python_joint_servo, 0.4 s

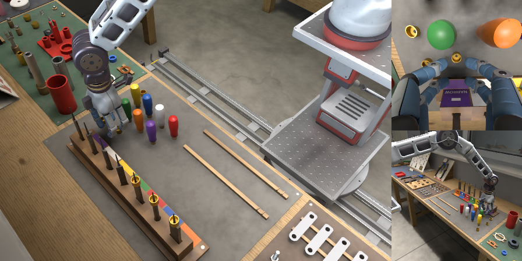R joints 27 67 69 1 44 -118, 828 -318 45, 0 1 -100, 0 100 1, 27, tips 18 -22 147, 18 21 147, -18 21 146, -18 -21 146. Torso joints 532. Camera 1086 286 786, -44 -45 -78, -72 69 0
arm.servo_j([0.477, 1.169, 1.203, 0.009, 0.770, -2.054])
arm.gripper.move(0.027)
arm.move_thumb(0.018, -0.022, 0.147)
arm.move_index(0.018, 0.021, 0.147)
arm.move_middle(-0.018, 0.021, 0.146)
arm.move_ring(-0.018, -0.021, 0.146)
torso.move(0.532)

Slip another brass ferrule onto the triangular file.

arm.servo_j([0.475, 1.178, 1.201, 0.007, 0.758, -2.051])
arm.move_thumb(0.018, -0.021, 0.146)
arm.move_index(0.018, 0.022, 0.146)
arm.move_middle(-0.018, 0.022, 0.146)
arm.move_ring(-0.018, -0.022, 0.146)
